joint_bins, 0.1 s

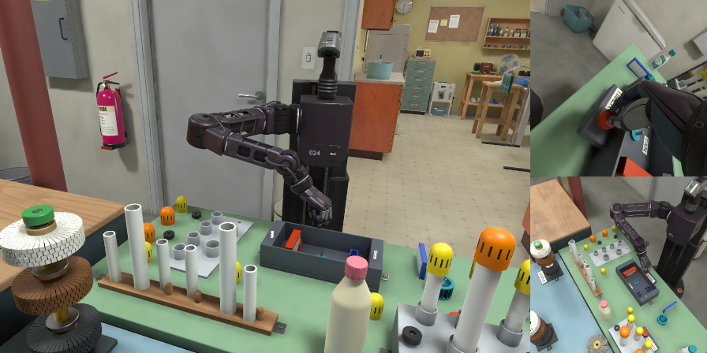R joints 93 47 -107 128 78 -41 7, 376 -25 953, 2 0 -100, 21 98 0, 4, tips 13 32 105, 20 50 105, 5 47 106, -8 34 56, -18 33 50. Torso joints 676. Base. Camera 1281 -122 1451, -93 -6 -37, -8 100 3

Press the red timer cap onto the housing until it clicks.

127 128 128 128 127 128 129 0 128 128 128 128 126 128 128 127 128 128 128 128 128 128 128 128 128 128 128
